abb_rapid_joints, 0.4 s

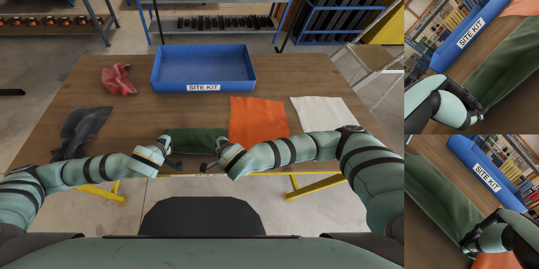R joints 54 38 -82 131 53 -118 141, 340 -60 28, 4 5 -100, 100 1 4, 0, tips 12 35 106, 18 40 105, 4 42 107. L joints 32 46 -64 136 40 -112 118, 350 122 28, 9 -3 -100, -100 -1 -9, 0, tips 12 -31 104, 18 -40 105, 4 -40 104. Torso joints 302. Base. Head 0 55. Camera 99 0 556, 52 0 -86, 0 -100 0
T_ROB_R: MoveAbsJ [53.9,38.4,-82.3,131.4,52.9,-118.4,140.8], vmax, fine, tool0;
T_ROB_R: g_MoveTo 0.0;
T_ROB_R: Set_thumb [12.0,35.4,105.5];
T_ROB_R: Set_index [18.3,40.0,104.8];
T_ROB_R: Set_middle [3.8,42.3,106.6];
T_ROB_L: MoveAbsJ [32.4,45.6,-63.7,135.7,39.9,-112.2,118.0], vmax, fine, tool0;
T_ROB_L: g_MoveTo 0.0;
T_ROB_L: Set_thumb [12.4,-31.2,103.9];
T_ROB_L: Set_index [17.8,-40.4,104.8];
T_ROB_L: Set_middle [3.8,-40.2,103.8];
Set_torso [302.4];
Set_base [0.0,0.0,0.0];
Set_head [0.0,55.0];

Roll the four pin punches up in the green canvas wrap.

T_ROB_R: MoveAbsJ [54.1,38.7,-81.8,131.8,54.2,-118.0,140.1], vmax, fine, tool0;
T_ROB_R: g_MoveTo 20.1;
T_ROB_R: Set_thumb [12.8,19.1,104.4];
T_ROB_R: Set_index [18.3,58.0,106.1];
T_ROB_R: Set_middle [4.3,56.8,106.1];
T_ROB_L: MoveAbsJ [32.1,45.6,-63.5,136.3,40.2,-113.0,118.2], vmax, fine, tool0;
T_ROB_L: g_MoveTo 19.1;
T_ROB_L: Set_thumb [12.2,-18.7,104.8];
T_ROB_L: Set_index [17.6,-55.1,105.0];
T_ROB_L: Set_middle [2.9,-56.9,105.0];
Set_base [0.0,0.2,0.0];
